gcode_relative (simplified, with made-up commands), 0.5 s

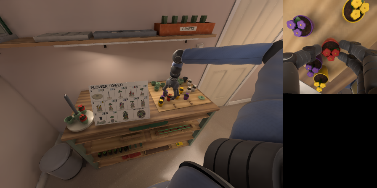R 635 -556 72, 3 -1 -100, -92 -39 -2, 36, tips 0 -30 176, 15 29 178, -15 29 178. Base. Head -25 39. Camera 134 -44 647, 70 -32 -64, -42 -91 0

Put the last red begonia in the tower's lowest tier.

G91 G1 X-41.8 Y48.2 Z81.9 A-0.5 B-3.4 C0.5 S21.3
